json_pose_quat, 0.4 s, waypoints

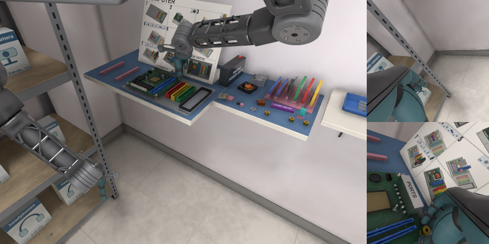R 461 -125 913, 0 -1 -100, 98 22 -1, 19, tips 15 30 124, 24 64 125, 6 64 125, -10 40 64. L 75 111 632, -1 0 -100, -88 -48 1, 96, tips 15 12 123, 21 -106 124, 4 -106 125, -13 -107 122. Camera -372 -267 1364, 76 11 -64, 15 -99 0
{"right": {"position": [0.461, -0.125, 0.913], "rotation": [0.003, 0.626, 0.780, -0.007], "gripper": 0.019, "thumb": [0.015, 0.030, 0.124], "index": [0.024, 0.064, 0.125], "middle": [0.006, 0.064, 0.125], "ring": [-0.010, 0.040, 0.064]}, "left": {"position": [0.075, 0.111, 0.632], "rotation": [0.002, 0.860, -0.510, -0.004], "gripper": 0.096, "thumb": [0.015, 0.012, 0.123], "index": [0.021, -0.106, 0.124], "middle": [0.004, -0.106, 0.125], "ring": [-0.013, -0.107, 0.122]}}

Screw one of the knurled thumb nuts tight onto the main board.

{"right": {"rotation": [-0.001, 0.506, 0.863, -0.003], "gripper": 0.000, "thumb": [0.015, 0.039, 0.123], "index": [0.023, 0.057, 0.125], "middle": [0.006, 0.057, 0.124], "ring": [-0.010, 0.040, 0.066]}}
